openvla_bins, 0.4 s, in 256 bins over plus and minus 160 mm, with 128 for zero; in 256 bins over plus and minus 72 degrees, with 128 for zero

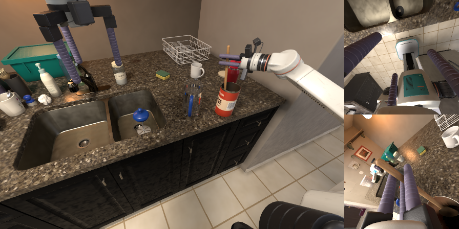R 230 -256 673, -76 -31 57, 64 -53 56, 20. L -207 -125 377, 0 74 68, 92 -26 28, 116. Camera 1467, 0 -73 -68

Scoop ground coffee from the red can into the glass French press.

131 152 147 129 128 128 0 128 128 128 128 128 128 255
